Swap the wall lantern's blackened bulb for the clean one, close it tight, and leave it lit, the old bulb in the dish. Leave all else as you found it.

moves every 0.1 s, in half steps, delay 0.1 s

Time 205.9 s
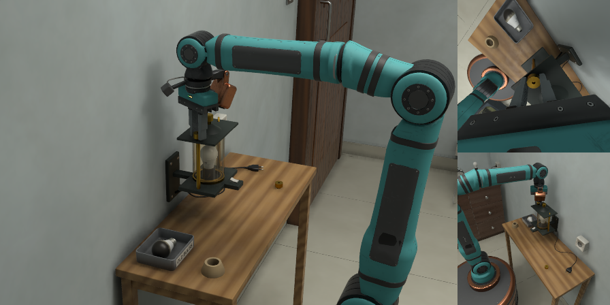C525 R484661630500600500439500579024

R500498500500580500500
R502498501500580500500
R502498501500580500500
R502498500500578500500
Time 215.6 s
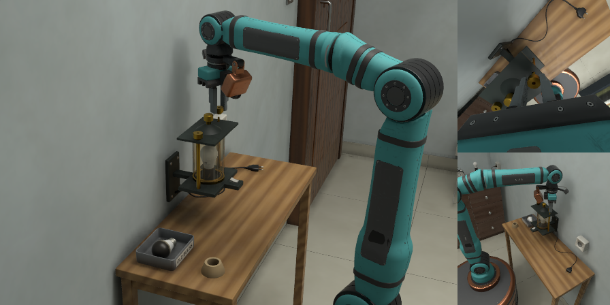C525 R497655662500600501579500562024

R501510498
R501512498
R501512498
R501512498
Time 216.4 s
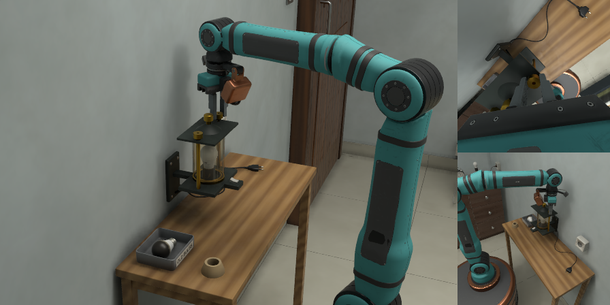C525 R497660662500600501579500562024

R501502498
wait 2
R501502498500544500500
R501502498500588500500
R501502498500626500500
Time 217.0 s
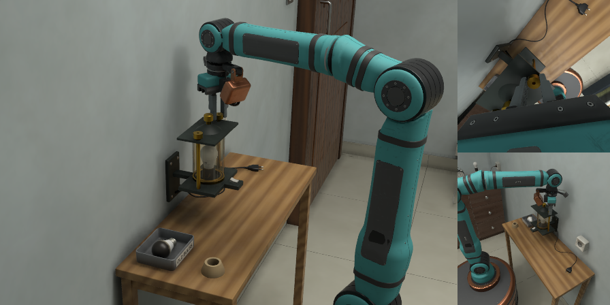C525 R497660662500600501585500553024

R503502499500636500500
R502502499499640502500
R502502498500640502500
R502502500500642500500
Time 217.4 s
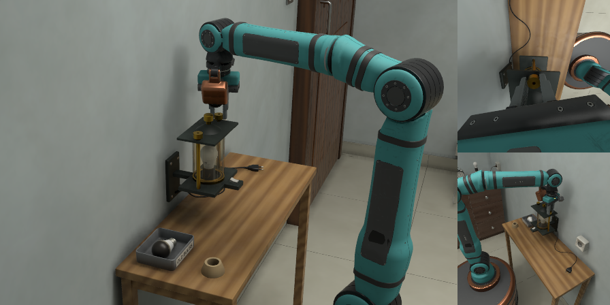C525 R497660662500600500598500479024

R502502499500642500500
R502502499500640500500
R502502499501640502500
R501502498502640501500
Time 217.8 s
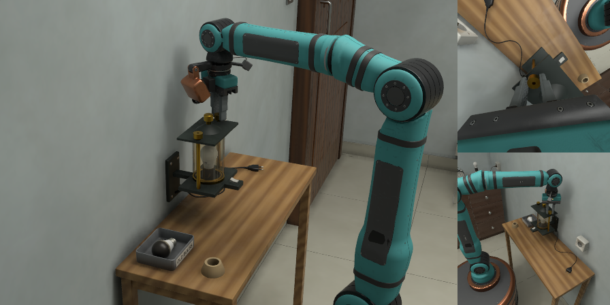C525 R497660662501600500553500415024

R501502498502642501500
R501502498500642500500
R502502500500640500500
R502502500500640500500
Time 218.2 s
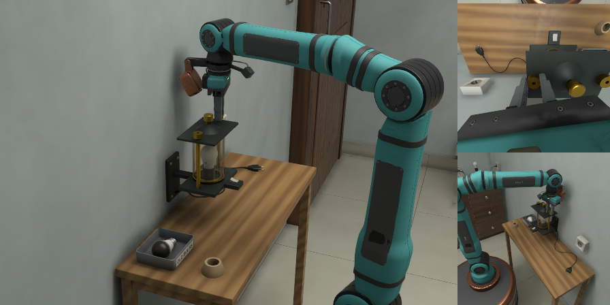C525 R497660662500600499475500403024

R502502499500640500500
R502502499500642500500
R501502499500642500500
R501502498500640500500
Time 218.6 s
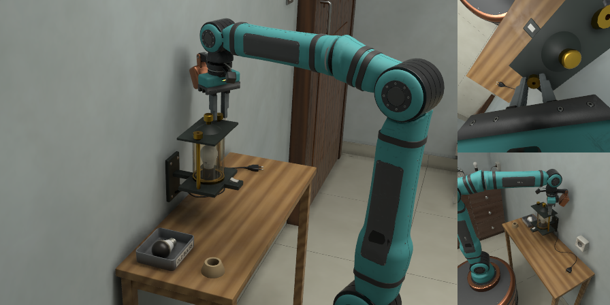C525 R497660662500600499413499450024

R501502498500640500500
R502502500500640500500
R502502500500642500500
R502502500500642500500
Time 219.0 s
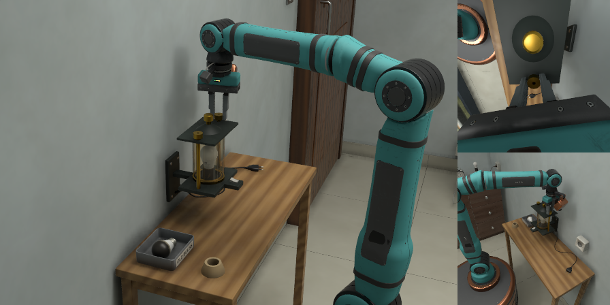C525 R497661662499600500404499527024

R502502499500640500500
R502502499500640500500
R501502499500640500500
R503502499500642500500
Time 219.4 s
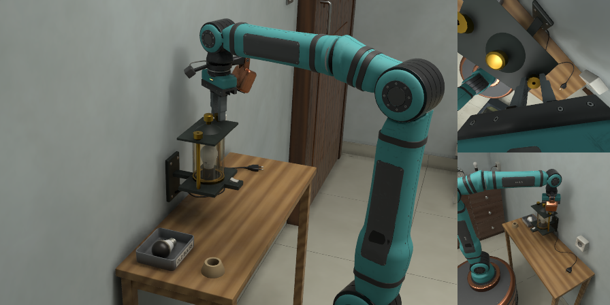C525 R497661662499600500453499588024

R503502499500642500500
R502502500500640500500
R502502500500612500500
R502502498500570500500
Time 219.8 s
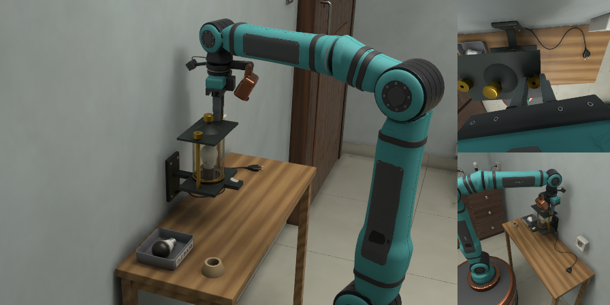C525 R497661662500600501531500595024

hold
hold
hold
hold
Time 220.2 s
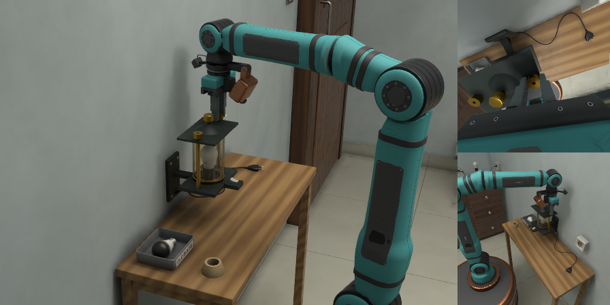C525 R497661662500600501550500587024

R502502499500454500510
R502502499500408500500
R502500499500370500500
R503496497500360500500
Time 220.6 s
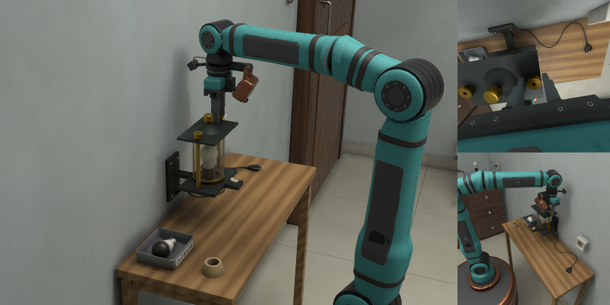C525 R497661662500600500522500598034

R502496498500358500500
R502496498500358500500
R502496499500358500500
R503496499500356500500
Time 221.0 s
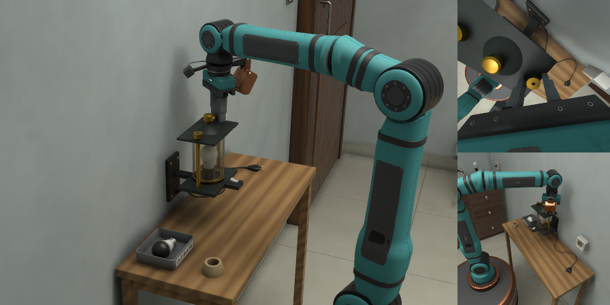C525 R497661662500600500444500583034

R503496497500356500500
R503498498500356500500
R503498496501358502500
R501498498500358502500
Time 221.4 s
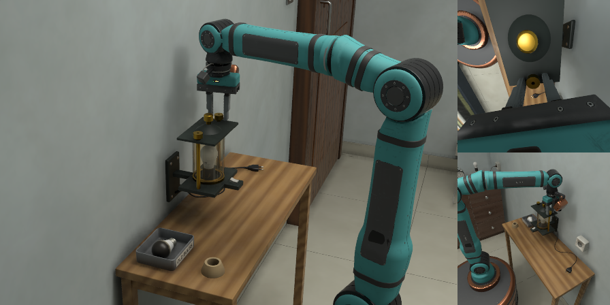C525 R497661662500600500401500515034

R502496498502356502500
R502498498502356500500
R503498499500356500500
R503498499500358500500
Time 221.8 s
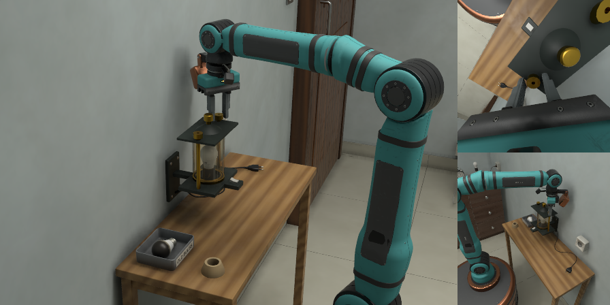C525 R497661662500600500422500437034

R501496499500358500500
R502496499500358500500
R501496497500356500500
R502498498500356500500
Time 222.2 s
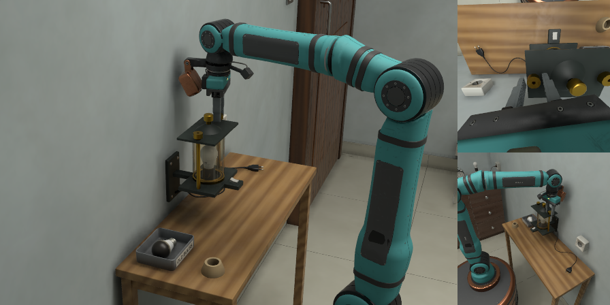C525 R497661662500600500493500400034

R502498498500356500500
R502498499500358500500
R503496499500358500500
R501496498500356500500
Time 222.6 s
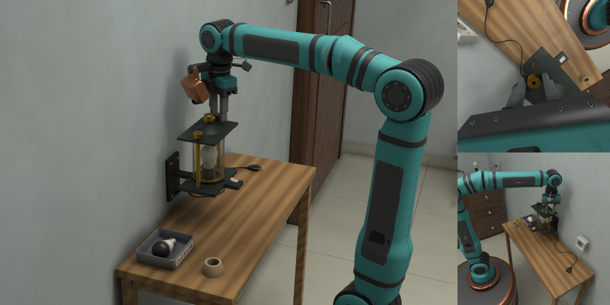C525 R497661662500600500569500427034

R503496497500360500500
R504498498500394500500
R502498499500438500500
hold
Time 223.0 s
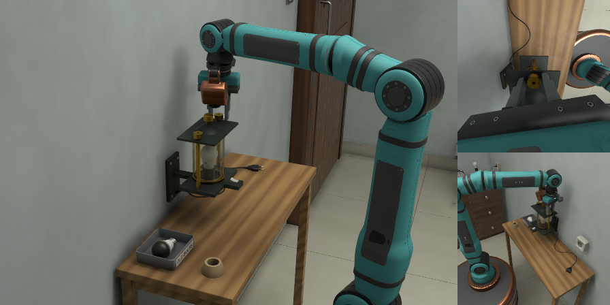C525 R497661662500600500600500491034

hold
R502498498
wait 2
R502498498500510500466
R502498498500526500500
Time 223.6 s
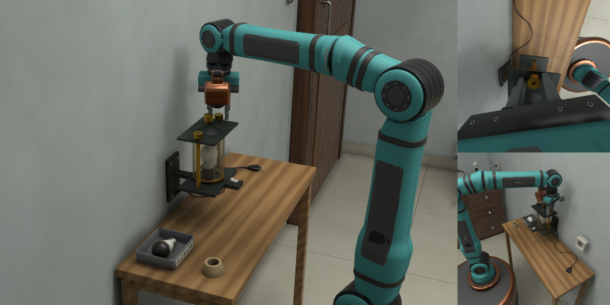C525 R497661662500600500600500497034

R502498498500564500500
R502498498500600500500
R502498498500626500500
R501498497500636500500
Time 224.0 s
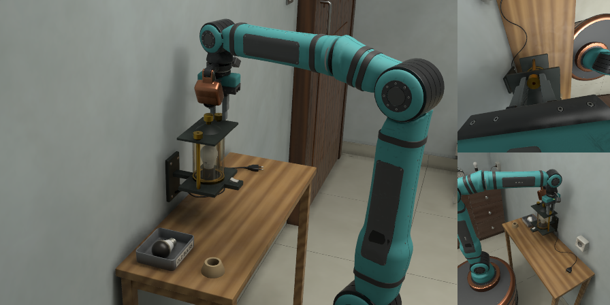C525 R497661662500600500592500460024

R501498497500640500500
R502498499500642500500
R501498498500642500500
R501498498500642500500
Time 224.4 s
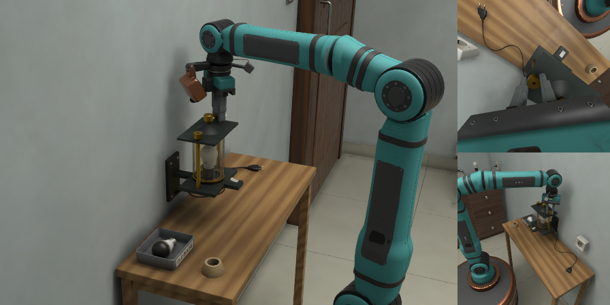C525 R497661662500600500535500406024

R501498498500640500500
R500498498500640500500
R500498500500640502500
R500498500501642502500
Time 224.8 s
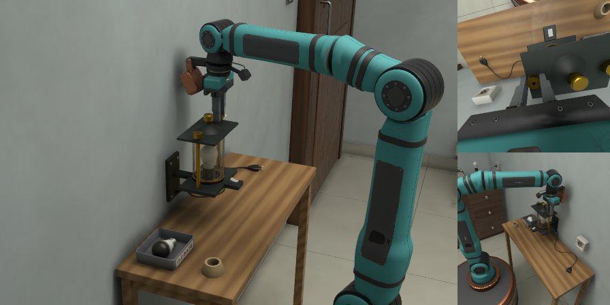C525 R497661662500600500456500410024

R500498500501642502500
R500498500500640500500
R500498500500640500500
R500498500500640500500
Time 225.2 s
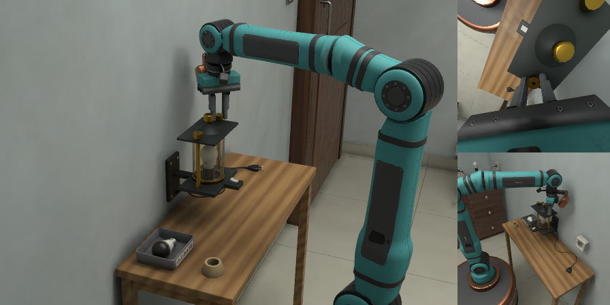C525 R497661662500600500402500480024

R502498500502642500500
R502498500502642500500
R502498500500642500500
R502498499500640500500
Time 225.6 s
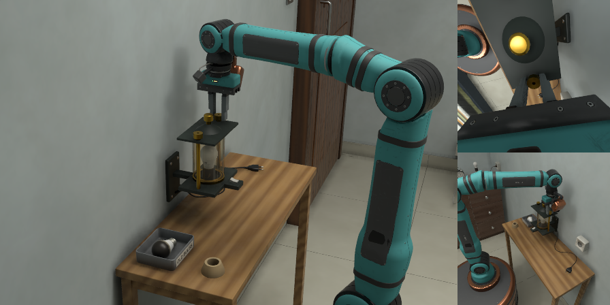C525 R497661662500600500413500549024

R502498499500640500500
R503498500500640500500
R503498499500642500500
R503498499500642500500
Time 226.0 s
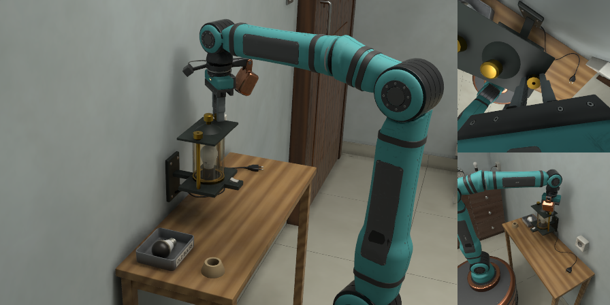C525 R497661662500600500475500597024

R502498498500638500500
R502498498500604500500
R502498499500560500500
hold
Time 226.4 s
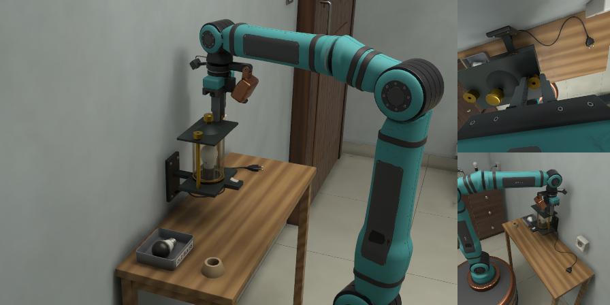C525 R497661662500600500545500589024

hold
hold
hold
R503498498500454500510
R503498498502408499500
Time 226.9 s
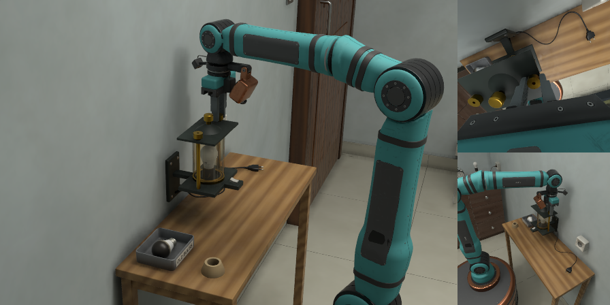C525 R497661662500600500550500587024

R504498498502372499500
R501498497500360500500
R502498498500358500500
R500498498500356500500
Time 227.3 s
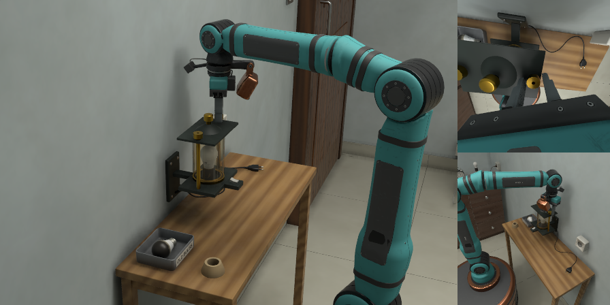C525 R497661662500600500492500600034

R502496499502356501500
R501496498500356500500
R503496497500358500500
R502498499500358500500
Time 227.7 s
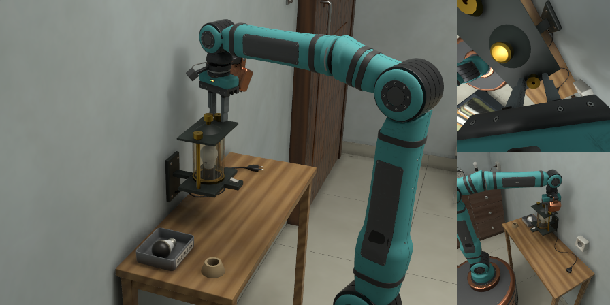C525 R497661662500600500421500562034

R504498498501358502500
R501498498501356502500
R502496498500356500500
R502496498500356500500
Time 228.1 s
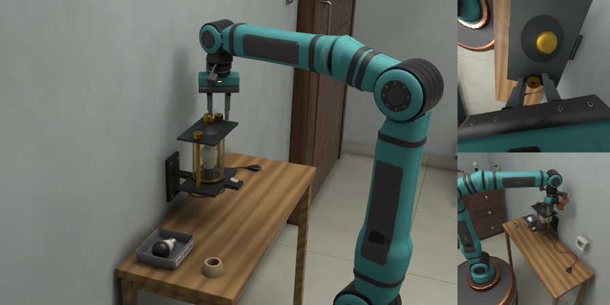C525 R497661662500600500401500484034

R503498499500356500500
R504498498500358500500
R501498499500358500500
R502498499500358500500
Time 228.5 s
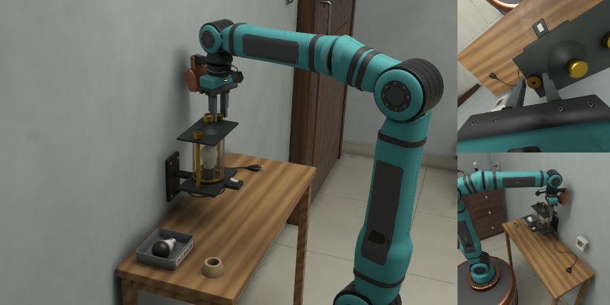C525 R497661662500600500445500417034

R501498497500356500500
R502498498500356500500
R502496498500356500500
R502496499498358500500
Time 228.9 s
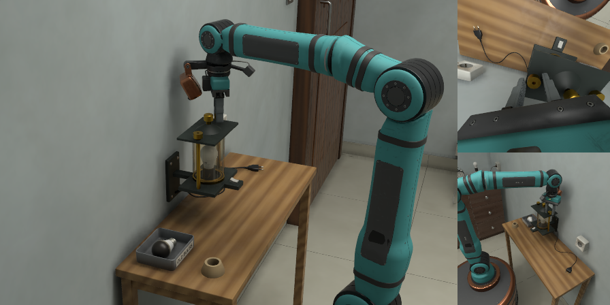C525 R497661662500600500524500403034

R503496499498358499500
R501498498500358500500
R502498499500360500500
R501498497500394500500
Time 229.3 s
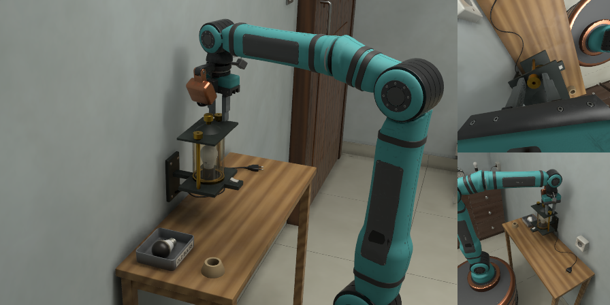C525 R497661662500600500587500451034

R501498497500438500500
hold
hold
hold
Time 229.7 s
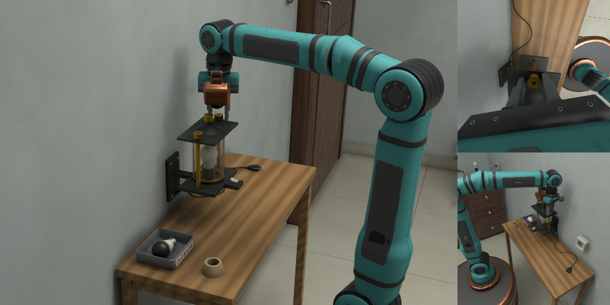C525 R497661662500600500600500497034

hold
R502496498500510500466
R502496498500526500500
R502498498500562500500
R502498500500600500500
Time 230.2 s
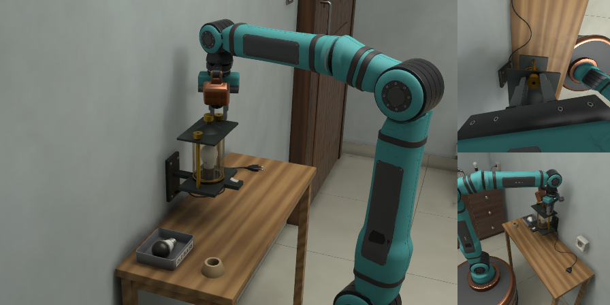C525 R497661662500600500600500492025

R502498500500626500500
R502498499500638500500
R502498499500640500500
R502498499500640500500
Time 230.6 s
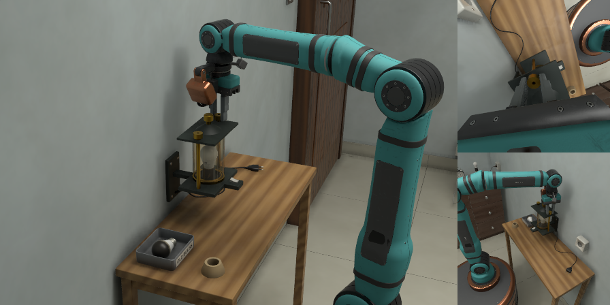C525 R497661662500600500576500435025

R501498498500640500500
R503498499500640500500
R502498499500642500500
R502498500500642500500
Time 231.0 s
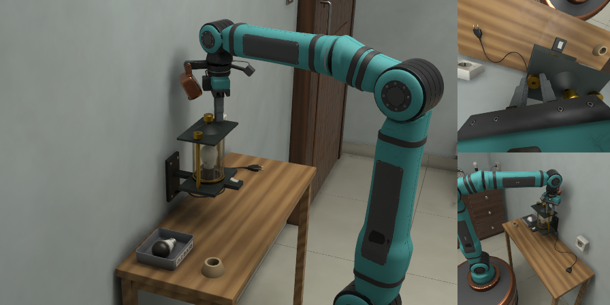C525 R497661662500600500505500400025

R502498500500642500500
R502498499500640500500
R502498499500640500500
R501498499500640500500
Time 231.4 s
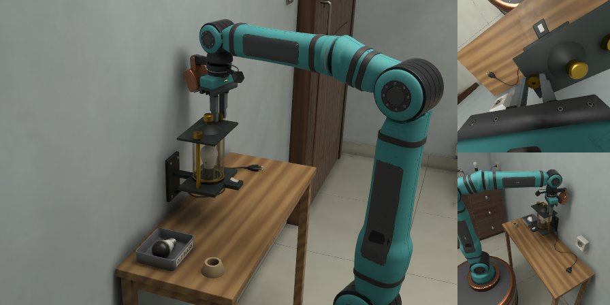C525 R497661662500600500431500428025

R503498500500642500500
R503498499500642500500
R502498500500642500500
R502498500500640500500
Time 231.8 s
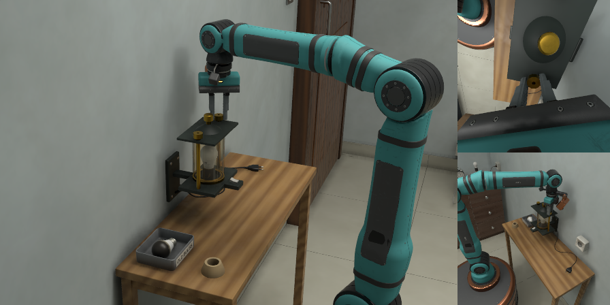C525 R497661662500600500400500501025

R502498500500640500500
R502498499500640500500
R502498499500640500500
R501498499500642500500
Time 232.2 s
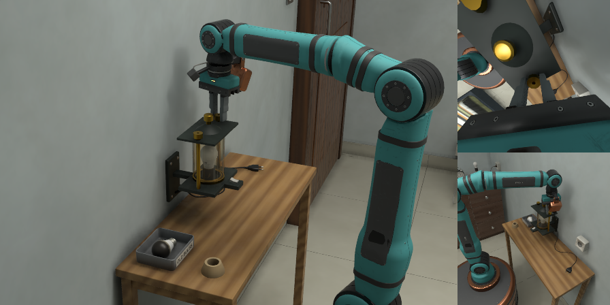C525 R497661662500600500431500573025

R503498499500642500500
R503498499500642500500
R502498498500638500500
R502498500500604500500
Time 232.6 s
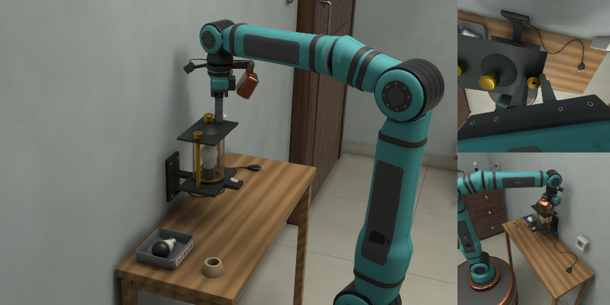C525 R497661662500600500506500600025

R502498499500560500500
hold
hold
hold
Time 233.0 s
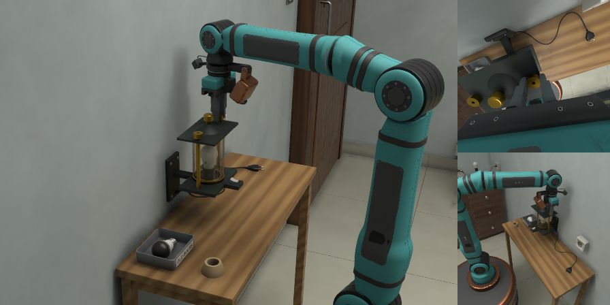C525 R497661662500600500550500587025

hold
R502498499500454500510
R502498499500408500500
R502498499500370500500
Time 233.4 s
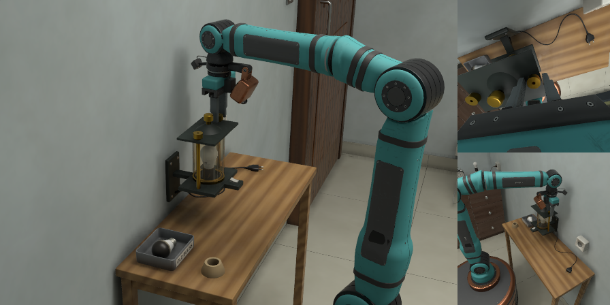C525 R497661662500600500540500592035

R501498497500360500500
R502498498500358500500
R502498498500358500500
R502496499502356501500
